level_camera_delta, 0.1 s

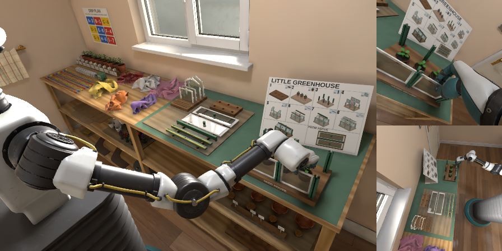R 307 667 597, 8 99 10, 68 -13 72, 0, tips 14 39 124, 23 52 125, 6 53 125, -10 42 56, -22 42 51. Base. Camera 1555, -7 58 81, 99 13 0

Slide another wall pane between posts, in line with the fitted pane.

R500503500500500500500t501513495i499494497m500494497r500500500l500500500 B500500500
